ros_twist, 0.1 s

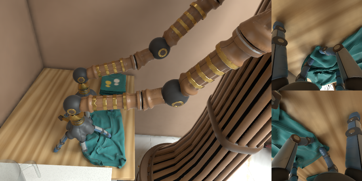R 679 -8 17, -8 -2 -100, 34 -94 -1, 34, tips 0 -27 177, 134 0 167, 0 27 176, -135 0 167. L 640 192 16, -7 -4 -100, 45 -89 0, 31, tips 0 26 176, 135 0 167, 0 -25 176, -131 0 169. Camera 410 694 827, 1 -77 -63, -99 -11 12

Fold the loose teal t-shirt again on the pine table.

right_twist: {linear: {x: 0.002, y: 0.000, z: 0.005}, angular: {x: 0.00, y: 0.00, z: 0.00}}
right_gripper: {position: 0.030}
right_thumb: {thumb_x: 0.000, thumb_y: 0.043, thumb_z: -0.016}
right_index: {index_x: -0.024, index_y: 0.000, index_z: 0.023}
right_middle: {middle_x: -0.001, middle_y: -0.056, middle_z: -0.025}
right_ring: {ring_x: 0.039, ring_y: 0.000, ring_z: 0.032}
left_twist: {linear: {x: -0.002, y: -0.003, z: -0.003}, angular: {x: 0.00, y: 0.00, z: 0.00}}
left_gripper: {position: 0.031}
left_thumb: {thumb_x: 0.000, thumb_y: -0.038, thumb_z: -0.023}
left_index: {index_x: -0.025, index_y: 0.000, index_z: 0.024}
left_middle: {middle_x: 0.005, middle_y: 0.053, middle_z: -0.028}
left_ring: {ring_x: 0.039, ring_y: 0.000, ring_z: 0.031}
